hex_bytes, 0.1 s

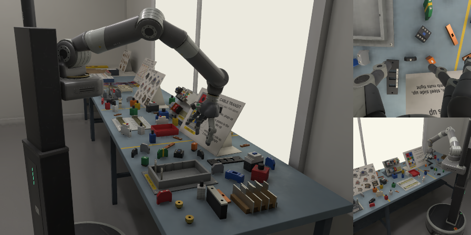R 141 490 1348, -19 98 0, -35 -7 93, 97, tips 0 -67 176, 30 125 157, 0 53 178, -30 125 157. Base. Camera 608, 1 29 96, 100 -3 0

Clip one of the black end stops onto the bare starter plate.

7EA7F28838008008007C38008207FE8008008008007DD800800800800800800800
